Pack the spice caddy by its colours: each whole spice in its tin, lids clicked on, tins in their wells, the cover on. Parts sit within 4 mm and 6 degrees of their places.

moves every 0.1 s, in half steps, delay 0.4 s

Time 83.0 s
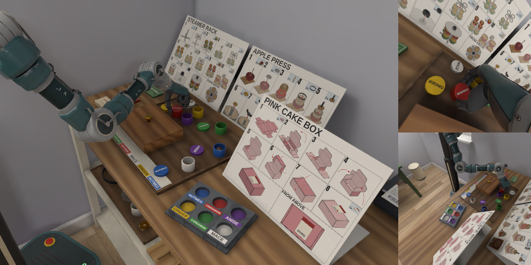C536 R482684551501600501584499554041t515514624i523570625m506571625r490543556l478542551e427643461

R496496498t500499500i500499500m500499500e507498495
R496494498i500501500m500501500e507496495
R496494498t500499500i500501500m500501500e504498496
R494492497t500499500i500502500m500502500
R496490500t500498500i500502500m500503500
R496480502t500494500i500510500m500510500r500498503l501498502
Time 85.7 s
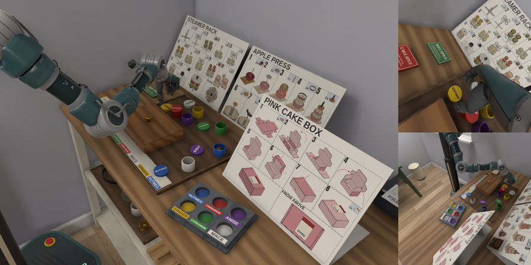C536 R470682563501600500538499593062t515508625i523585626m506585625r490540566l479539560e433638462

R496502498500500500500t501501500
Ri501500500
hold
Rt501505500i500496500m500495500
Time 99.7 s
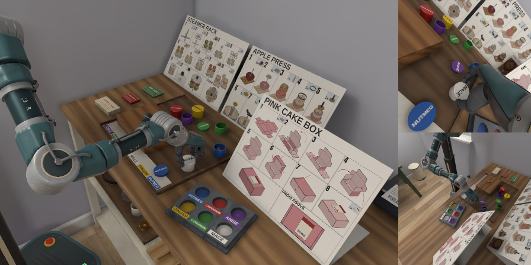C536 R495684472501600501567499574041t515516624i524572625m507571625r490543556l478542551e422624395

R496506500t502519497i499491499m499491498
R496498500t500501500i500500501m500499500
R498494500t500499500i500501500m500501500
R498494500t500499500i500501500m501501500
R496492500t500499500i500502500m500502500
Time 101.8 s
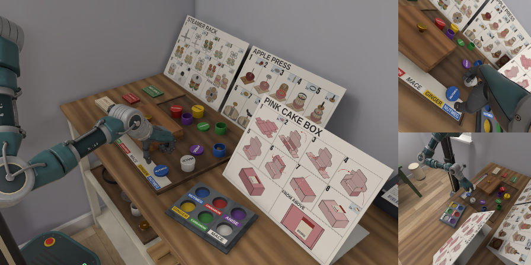C536 R471674466501600501573499568061t515508625i524584626m507585625r490540566l479540558e401624385

R500548502
R500566502
R500566502
R500552502
R500530502
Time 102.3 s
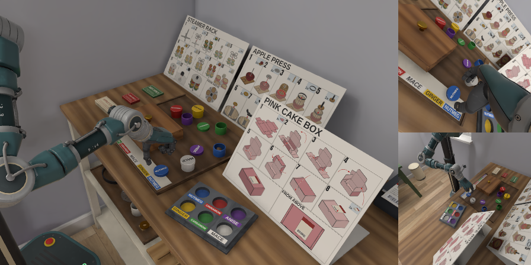C536 R471678466500600501573499568061t515508625i524584626m507585625r490540566l478539559e401625386

hold
R498502500
Rt500501500i500501500
hold
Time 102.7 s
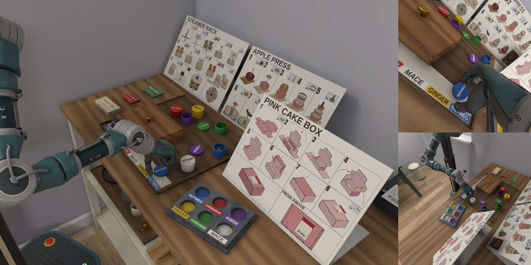C536 R472689466500600501573500568061t515508625i524584626m507585625r490540566l478539559e400628389

Rt500502500i500498500m500497500
Rt500505500i500496500m500495500
Rm500495500
Ri500495500m500495500
Rt500505500i500495500m500495500
Ri500495500m500495500
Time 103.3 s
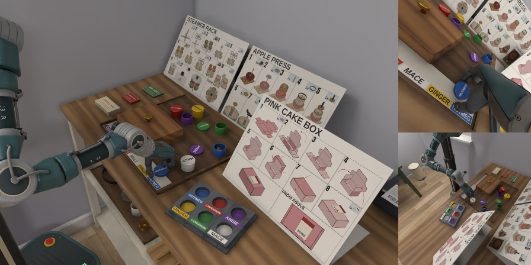C536 R472690466501600501573499568060t515509625i524584626m507584625r490540566l478539559e399629389

Rt500504500i500494500m500495500
Rt500505500i500494500m500495500
Ri500493500m500495500
Rt500500499i500493500m500500499
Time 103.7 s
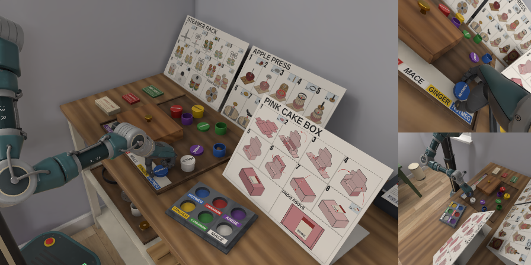C536 R472690466500600501573499568050t515513625i524578626m507576625r490540566l478539559e399629389

Ri499493500m500501500
Rt500509499i499495499m500495499r500500499
R496504500t501519498i499492498m500491498r500500497l501501498
Rt502525496i499489497m499489497
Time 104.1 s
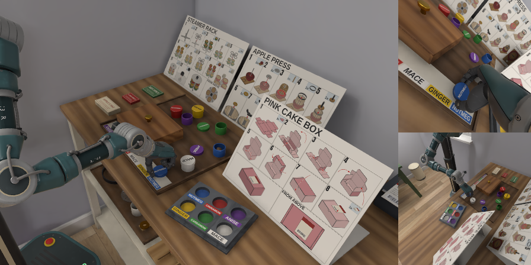C536 R472690467501600501573499568045t515513625i524573626m507573626r490540566l478539559e399629389

R496500500r500500497l501501497
R496488500t502524496i498487497m499488497r500500497
R502468502t502523496r500500497l500500498
R519436512r500500497l500500498
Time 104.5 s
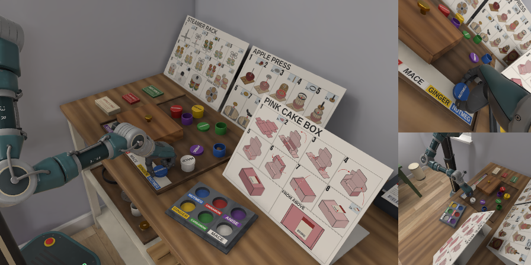C536 R472690467501600501573499568043t515515624i524572626m507572625r490540564l479539558e399629389

R538414522
R557404532r500501497l500501498
R571410537
R588440547l500501498
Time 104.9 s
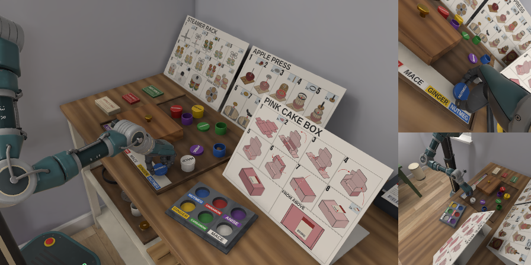C536 R473684467501600501573499568042t515515624i524572626m505572626r490540560l479540555e401627388

R603474552r500501498l500501498
R611494557
R613500555
R607508553t501524496r499502499
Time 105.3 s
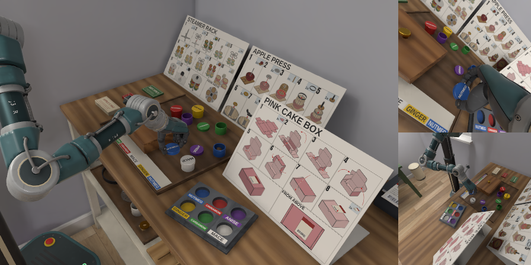C536 R487667474500600501573499568042t515515624i524572626m505572626r490541558l478541553e418623392

R596516548
R571518535
R546514523
R519508510
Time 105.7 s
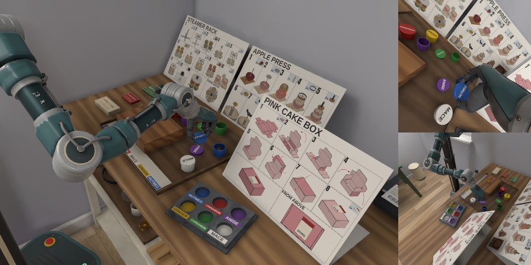C536 R510668485500600500573500568042t515515624i524571626m505572626r490542556l478542551e438620406

hold
hold
R496498500500500498500
hold
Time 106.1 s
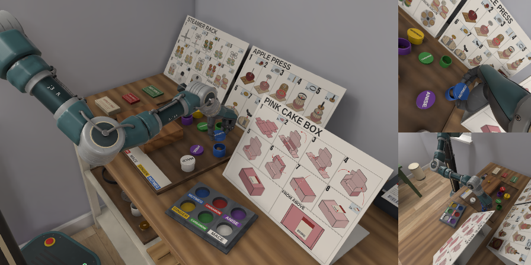C536 R521670490500600500573500568042t514515625i524571626m505572626r490543556l478542551e444620416

R496506502t503533491i498483495m500484494
R498520502t503536490i498482495m500483493
R498536502i498482495m500482493
R500548502
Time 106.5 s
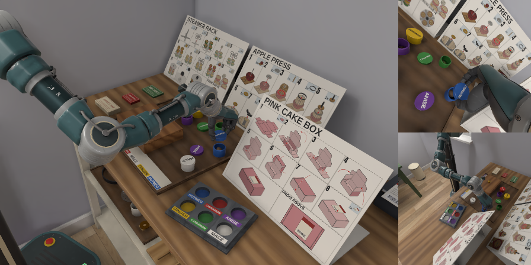C536 R521670490501600500573499568042t514515625i524571626m505572626r490543556l478542551e444620416

R498548502
R498538502i497482495
R498526500
R496520500
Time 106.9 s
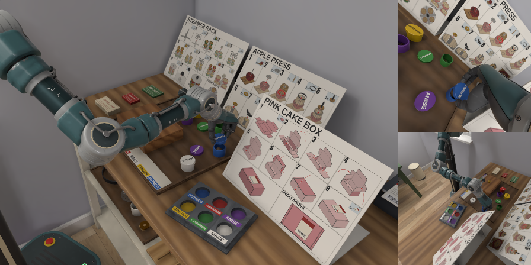C536 R521676491500600500573499568041t514515625i524571626m506571625r490543556l478542551e443622417

R496516498
R496514498
R496516498
R496516500
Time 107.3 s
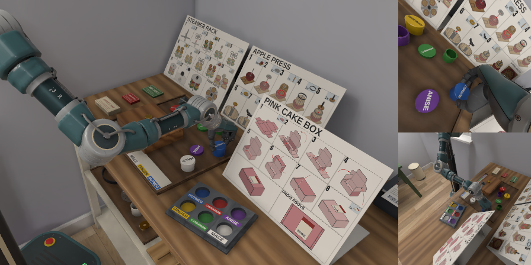C536 R521684491501600501573499568041t514515625i524571626m506571625r490543556l478542551e442625420

hold
hold
hold
R496504498t501519497i499491498m500492498
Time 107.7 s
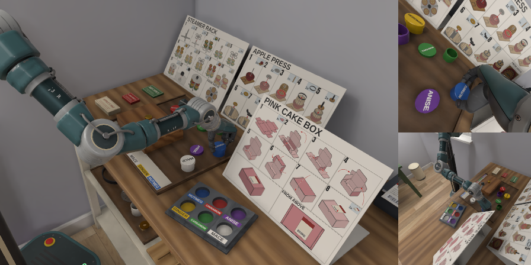C536 R521684491501600501573499568041t514515625i524571625m506571625r490543556l478542551e442625420

R496498498t500499500i500499500m500499500
R496494498i500501500m500501500
R496490498t500499500i500502500m500501500
R496488498t500499500i500502500m500502500
R496488500t500499500i500502500m500502500
R496482500t500495500i500509500m500509500r500498504l501498502
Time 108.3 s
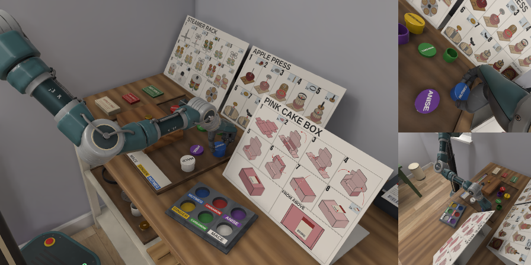C536 R521684491501600501573499568044t514512625i524571626m505571625r490543556l478542551e442625420

R490474501i500511500m500511500l501498503
R466466503t501498500m501509500r500498507l501498506
R435468506r500500504
R417472508r500500504l500499503
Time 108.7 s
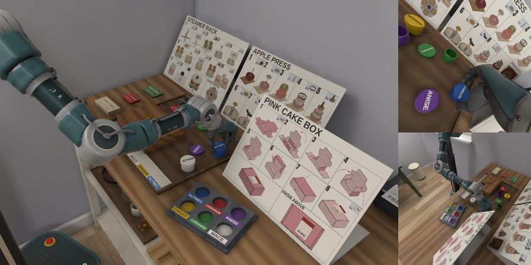C536 R521683491501600500573499568048t514511625i524574626m505574625r490543556l478542551e442625419

R413480510t500501500i500501500l500500502
R431488509r500500502l500500502
R455494506r500500502
R480498502
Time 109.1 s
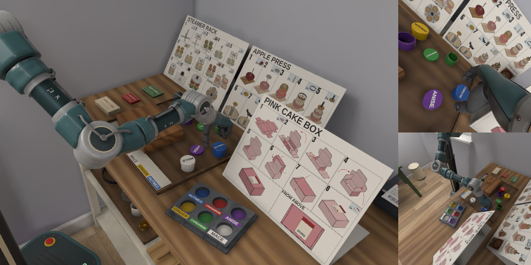C536 R513677492501600500573499568062t515508625i524584626m506585625r490541563l479539557e439624412

Rr500499501
R496498500
hold
hold
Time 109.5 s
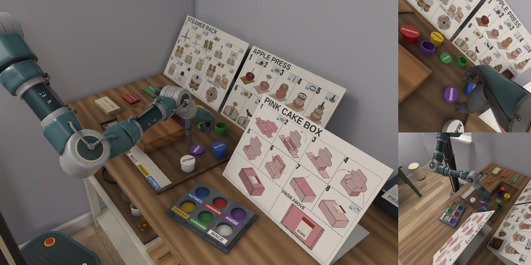C536 R502674493501600500573499568061t515509625i524585626m506585625r490541565l478539559e435626409

hold
R498516500
R498536500
R496558500
R496566500
R496560500
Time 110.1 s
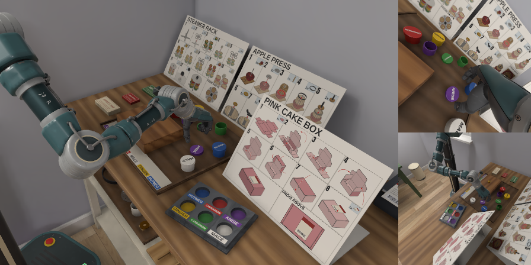C536 R501675493501600500573499568061t515509625i524585626m506585625r490540566l478539559e435626409

R498542500
R498520500
hold
hold
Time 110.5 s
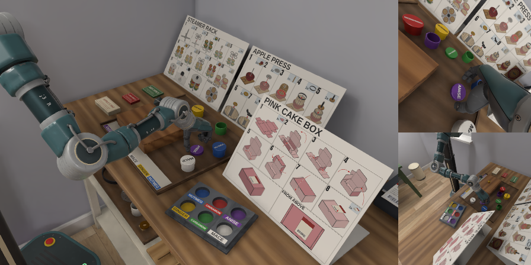C536 R501688493500600500573499568061t515509625i524585626m506585625r490540566l478539559e432630412

Rt500505500i500495500m500495500
hold
Rm500495500
Rt500504500i500495500m500495500
Rt500505500i500495500m500495500
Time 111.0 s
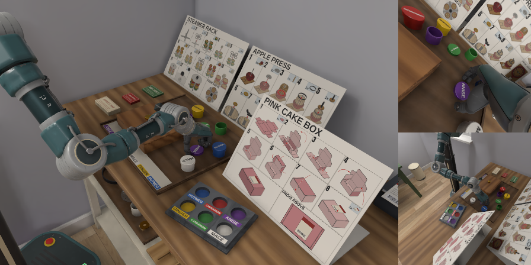C536 R501690494501600500573499568062t515508625i524585626m506585625r490540566l478539559e432631413

Ri500495500m500495500
Rt500505500i500494500m500495500
Rt500505500i500494500m500495500
Rt500501500i500494500m500499500
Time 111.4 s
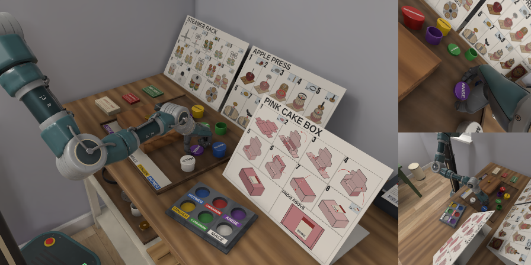C536 R501690494501600500573499568054t515510625i524580626m506579625r490540566l478539559e432631413

Ri500494500m500501500
Ri499498500m500499500
Rt501510499i499495499m500495499r500500499
Rt501519498i499492498m500491498r500500497l501500498
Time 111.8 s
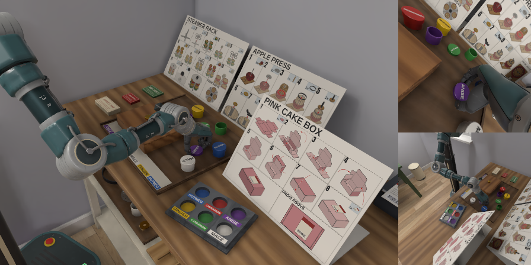C536 R501690494501600501573499568046t515512625i524573626m506573626r490540566l478539559e431631413

Rt502524496i499489497m500489497
R496492500r500500497l501501497
R496476500t502524495i498488497m499488496r500500497
R495446514500508498500r500500497l501500498
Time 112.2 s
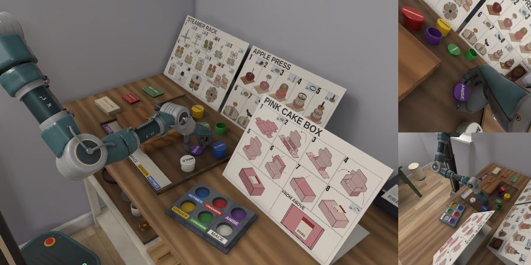C536 R501690494501600501573499568044t515513624i524572626m506572625r490540565l479539559e431631413

R490416537500520500500t501517498i499492499m500491498r500500497l500500498
R484402565500532500500t501518497i499491498l500500498
R480404582500540500500m500491497r500501497l500500498
R476432598500550500500t501521497i498490498m499490497l500501498
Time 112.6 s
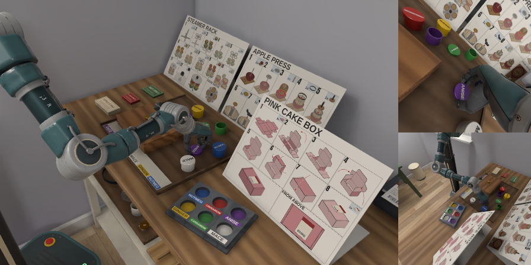C536 R501687494501600500573499568042t515514624i524571625m506572625r490540562l479540556e432630412

R475466612500558500500t501523496i498489497m499489496r500501498l500501498
R474496622500562500500t501524495m500488496
R472514622500560498500i499488497r500501499l500501499
R474518604498552498500t501524496
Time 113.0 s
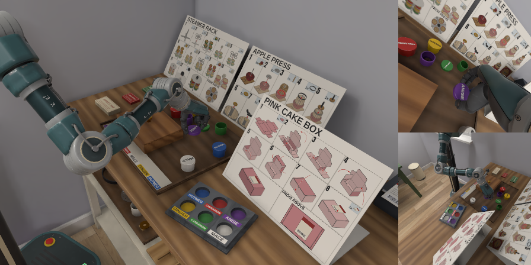C536 R498669507501600501587499549042t515514624i524571625m506572626r490540558l479540553e434635427

R479516574498536498500
R488508541500522500500r499501499
hold
R498500502t501517498i499492499m500492498r500501499
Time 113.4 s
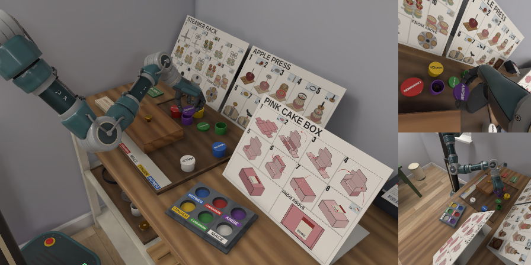C536 R493669531501600501600499510042t515514624i524570625m506571625r490541557l478541551e431641458

hold
hold
R498512502t501521497i498491498m499490497
R500528502t501526495i498488497m499488496
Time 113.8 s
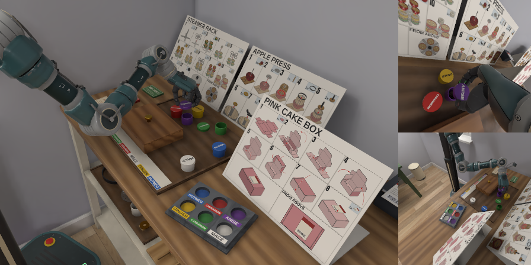C536 R492670539500600500600500496042t515514624i524570625m506571625r490542556l478542551e429640465

R502546500t502527495m500487496
R502552500i498487497
R500546500
R498532500500500498500
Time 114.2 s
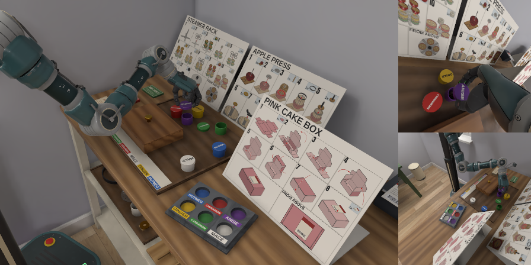C536 R492671539501600500600499496042t515514625i524570626m506572626r490543556l478542551e429640465

R498520500
R498516500
R498516500
R496518498t503530493i498486496m499486495
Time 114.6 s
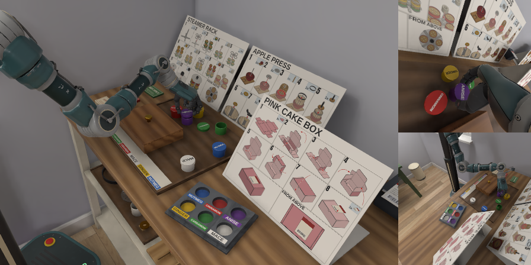C536 R493681539500600500600500496042t514514625i524570626m507572626r490543556l478542551e427642466

R496518498t503534491i498484495m499484494
Rt504537490i498483495m499483494
hold
R496512498
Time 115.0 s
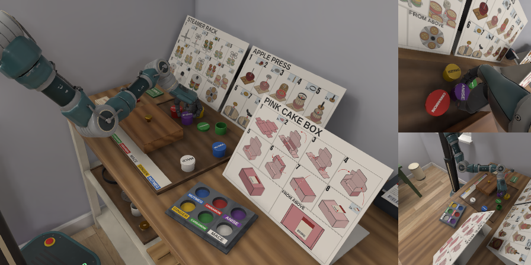C536 R493683539501600500600499497042t514514625i524570626m507571625r490543556l478542551e427642466

hold
R496508498t502519497i499492498m500491497
R496500498t501500500i500500501m500499500
R496496498t500499500i500501500m500501500
R496492498t500499500i500501500m500502500
R496490498t500499500i500502499m500502500
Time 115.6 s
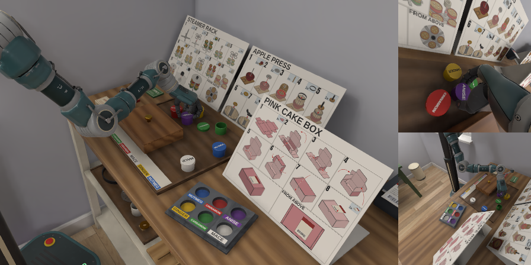C536 R493684539501600500600499497041t514514624i524569625m506571625r490543556l478542551e427642466

R496490498t500498500i500503500m500502500
R496484498t501494500i499512500m500509500r500500503l500499501
R498474498500498500500i499512500m500511500r500499504l501498505
R513466489500486500500t501498500r500498507l500499504
